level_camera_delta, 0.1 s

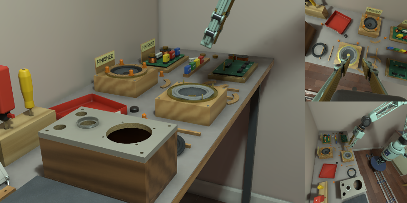R 168 244 1107, -34 93 13, 35 0 94, 52. Camera 1316, -1 38 93, 100 2 0

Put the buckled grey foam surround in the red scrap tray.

R474530484500499501500
